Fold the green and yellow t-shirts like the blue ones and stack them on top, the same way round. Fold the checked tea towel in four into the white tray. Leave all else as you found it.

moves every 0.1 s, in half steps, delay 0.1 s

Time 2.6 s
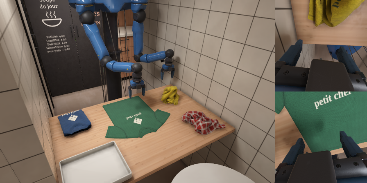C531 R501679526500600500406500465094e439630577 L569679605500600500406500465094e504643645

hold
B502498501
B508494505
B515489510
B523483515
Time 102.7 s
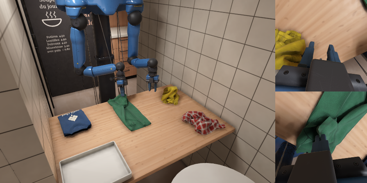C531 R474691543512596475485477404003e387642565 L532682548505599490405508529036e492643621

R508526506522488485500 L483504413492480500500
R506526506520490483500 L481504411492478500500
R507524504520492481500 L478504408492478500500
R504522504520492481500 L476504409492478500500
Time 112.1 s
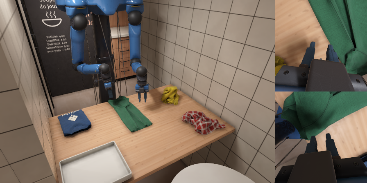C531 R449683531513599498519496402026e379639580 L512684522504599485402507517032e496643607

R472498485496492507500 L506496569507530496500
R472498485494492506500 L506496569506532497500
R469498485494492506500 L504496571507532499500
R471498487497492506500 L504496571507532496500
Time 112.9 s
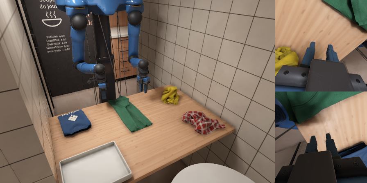C531 R437682525505600493531492405026e379638586 L514682552503600492421507561032e490642631

R486500494 L501500530504512499500
R494500497499500501500 L500500514
L501500504500502500500
hold
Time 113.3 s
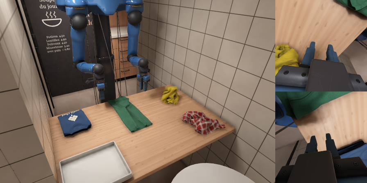C531 R435682524505600492532491406026e379638587 L515682556503600494425507566032e489641634

hold
hold
hold
R501500504500498500514 L487502501500502500510
R505504511501496499500 L473504501500506500500
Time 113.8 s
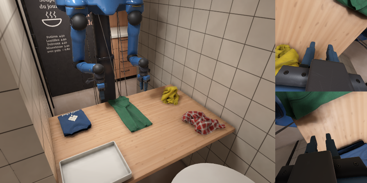C531 R435682524505600492532491406026e379638587 L514682556503600494425507566032e489641635

R509508521501494499500 L455508502500510503500
R514510529503492497500 L438510504499514504500
R518514536504492496500 L422514506499518504500
R518518541504490496500 L412516504497520506500
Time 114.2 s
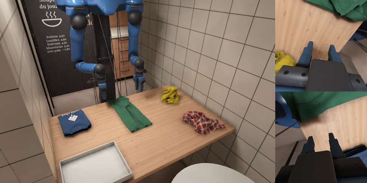C531 R438685530507600495537492408040e375637586 L501685557501600493433506574042e493640640

R519520543504490496500 L408520505497520506500
R520520541504490496500 L407522507497520506500
R519522540504490496500 L411522505497520506500
R518524536504490496500 L421522504497518506500
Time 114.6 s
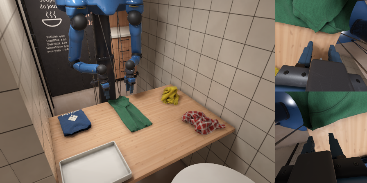C531 R443690540510599498544494411040e369636583 L481689558496600491445506583042e501639641

R514524529503492497500 L435524502499514504500
R509522521503496497500 L453524500499512504500
R505524511501498499500 L475524500
R501526504 L490528501
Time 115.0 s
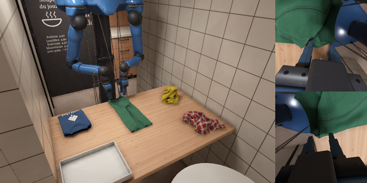C531 R445695544511599500548495412040e367635581 L470695559494599490452505587042e504640638

R501530501 L497532500
R500536500 L500536500
R500536500 L500534500
R500532500 L500532500
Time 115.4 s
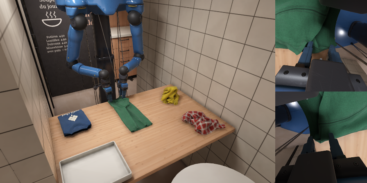C531 R445703545511599500548495412040e368636580 L470703559493599490452505587042e504640638

R500526500 L500526500
R500516500 L500516500
R500508500 L500508500
hold
